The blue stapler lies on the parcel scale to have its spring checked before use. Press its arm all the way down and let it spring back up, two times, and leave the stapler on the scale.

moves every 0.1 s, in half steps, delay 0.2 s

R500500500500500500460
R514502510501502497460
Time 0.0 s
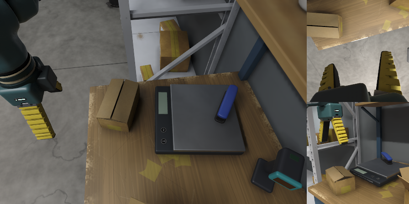C556 R441590307500600500514500401092e386555352

R535506525499504492460
R559512542500506487460
R574520554500508483460
R581526557501508480460
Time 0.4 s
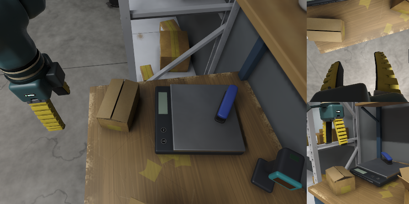C556 R446591310504600500512499401067e386556353

R582530559501508480460
R582534559500508478468
R580540560500510478500
R579546556500510478500
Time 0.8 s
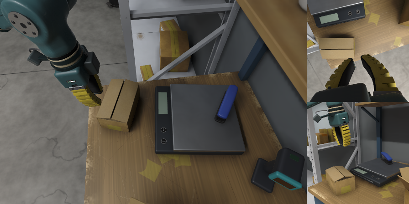C556 R464597323517598499505498400012e389558356

R578550554500508478500
R575552553500508478500
R573556552500510478500
R572558550500510478500
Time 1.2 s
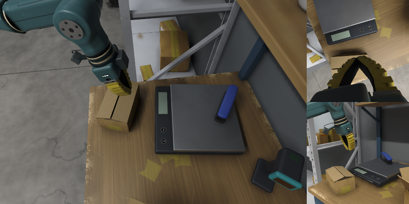C556 R481608336531595498498498400000e392562360

R570562550500508478500
R560554541499506481500
R544544532501506485500
R526526518500504489500
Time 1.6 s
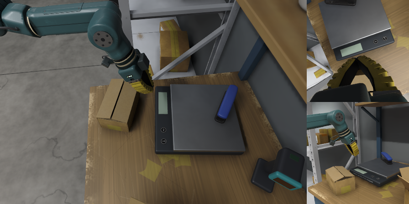C556 R497621347544590496491499400000e397566364

R509512507
R502502499
hold
hold
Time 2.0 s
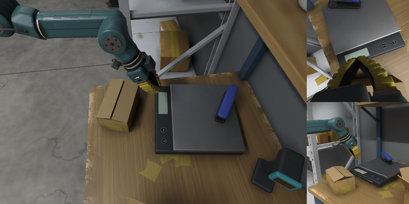C556 R501625350549587494489500401000e399568366

hold
B501500500
B507500500
B518500500
B531500500
B542500500
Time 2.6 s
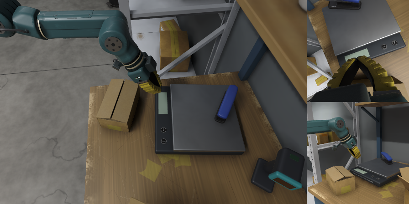C556 R503626350549587494489500401000e400568366

B551500501
B558501501
B562501500
B563500500
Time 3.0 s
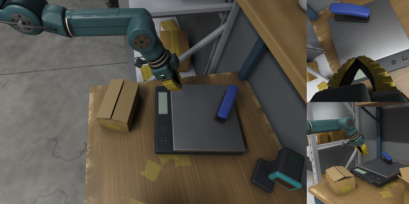C556 R522625353550587495489500401000e417568368

B562500500
B560500501
B554500501
B546500500
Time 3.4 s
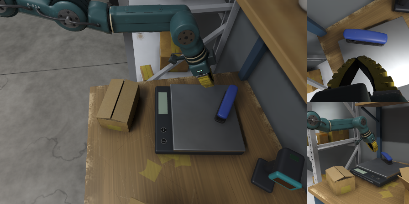C556 R550625357550587495489500401000e445568372

B536500500
B525500500
B513500500
hold
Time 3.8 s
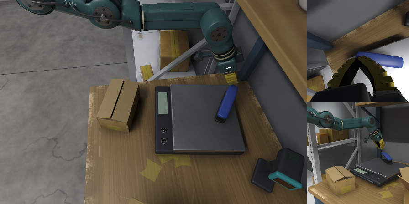C556 R569625360550587495489500401000e466568375

hold
hold
hold
hold
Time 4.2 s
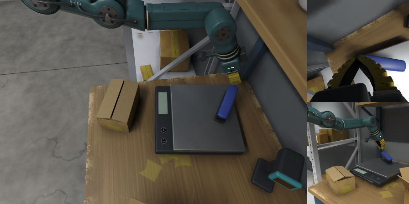C556 R571625360549587495489500401000e469568375

hold
R509506495
R516514492
R514522493
R505532496
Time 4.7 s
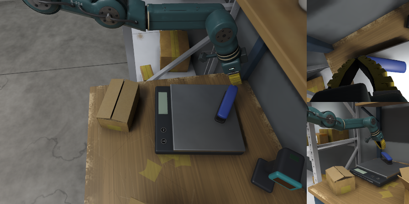C556 R573627359550587495489500401000e471568375

R497542499
R494550502
R489560504
R484568504
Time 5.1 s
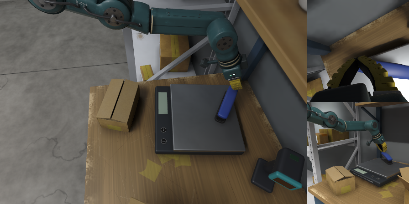C556 R574632359550586494489500401000e472569375

R481566501
R478566499
hold
R476558498
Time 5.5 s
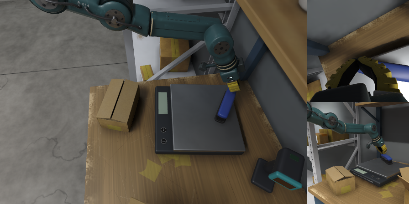C556 R574637360552585494489499401000e472570376

hold
hold
R478544498
R480530497
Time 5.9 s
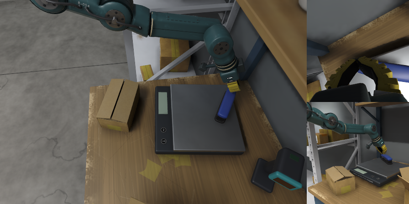C556 R575637360552585493489499401000e472571376

R483514496
R488498496
R492484496
R497476497
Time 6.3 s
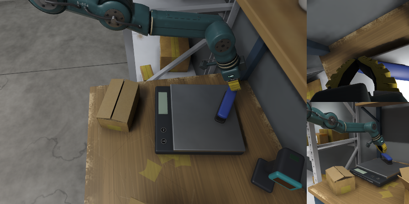C556 R574633359551586493489499401000e472570375

R500472500
R502470499
R500496500
R500522500
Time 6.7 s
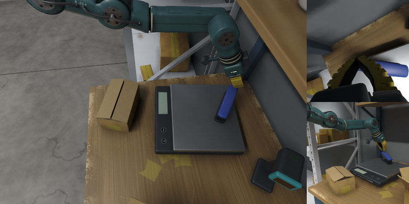C556 R574627359549587495489500401000e472568375

R498540501
R494550502
R491556503
R484570504
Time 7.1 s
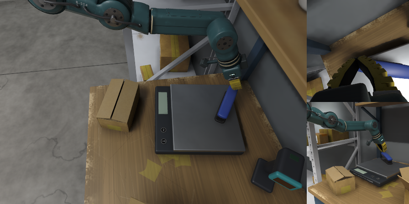C556 R574632359550586494489500401000e472569375

R484570502
R479568501
R478562499
hold
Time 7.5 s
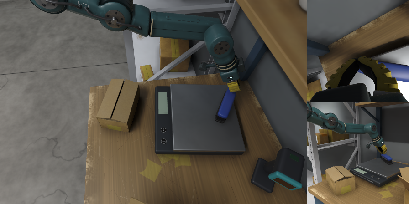C556 R574637360552585494489499401000e472571376

hold
R478546498
R480532497
R483514496
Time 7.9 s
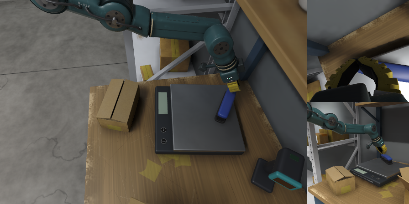C556 R575637360552585493489499401000e472571376

R488498496
R492480496
R495466498503500501540
R487450500502500499540
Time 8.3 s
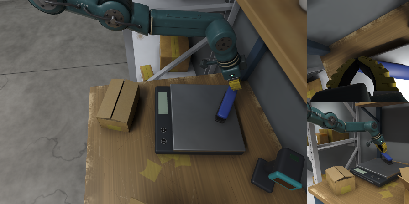C556 R573631359550587494489499401000e472570375

R475436503502500499540
R455446506500500500540
R441454507500500500540
R433460508501500502540
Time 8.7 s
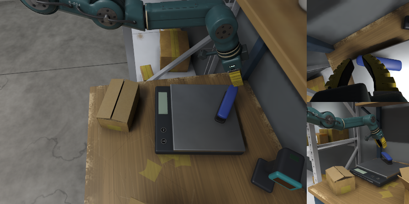C556 R569621359550586495489500401032e468569375

R433466508500500500540
R445476506
R459484505
R480490503
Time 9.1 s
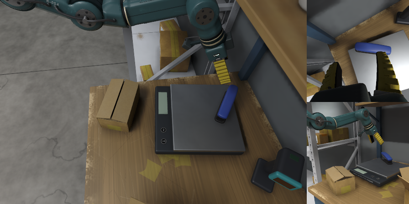C556 R555613361550586495489500401086e454570375

hold
Re503486501
hold
hold
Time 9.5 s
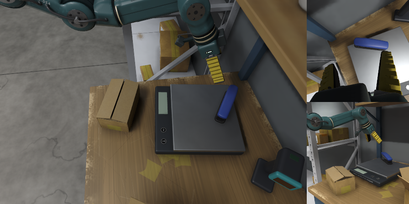C556 R551611361550586495489500401092e449570375

hold
hold
R498502501
hold
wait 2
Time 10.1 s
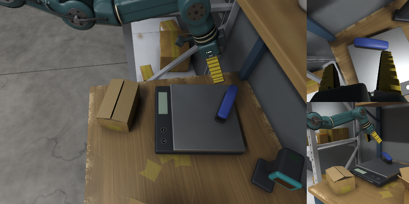C556 R551611361550586495489500401092e449569375

hold
hold
hold
hold
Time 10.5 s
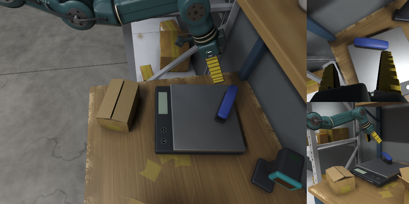C556 R551611361550586495489500401092e449570375

hold
hold
hold
hold
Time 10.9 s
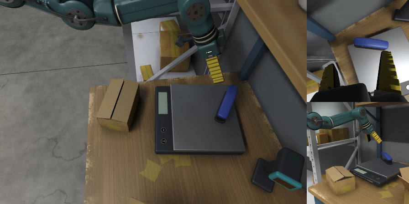C556 R551611361550586495489500401092e449570375

done
